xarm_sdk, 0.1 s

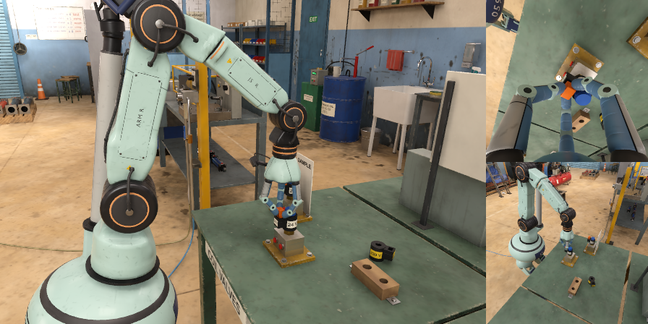R 328 -31 983, -4 -1 -100, 100 2 -4, 14, tips 0 -11 143, 16 8 145, -15 7 145. Base. Camera -68 -769 1410, 35 88 -33, 93 -36 1
arm.set_servo_cartesian([327.7, -31.2, 983.4, -177.8, 0.5, 91.2])
arm.set_gripper_position(86)
arm.move_thumb(0.0, -11.1, 142.6)
arm.move_index(15.8, 7.7, 145.0)
arm.move_middle(-15.4, 7.1, 145.0)
base.move(0.0, 0.0, 0.0)

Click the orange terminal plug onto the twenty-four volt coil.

arm.set_servo_cartesian([326.9, -30.5, 973.5, -177.4, 0.2, 91.2])
arm.set_gripper_position(0)
arm.move_thumb(0.0, 2.6, 134.9)
arm.move_index(-15.1, -3.6, 124.0)
arm.move_middle(15.5, -4.0, 124.0)
base.move(-0.2, 0.2, 0.0)
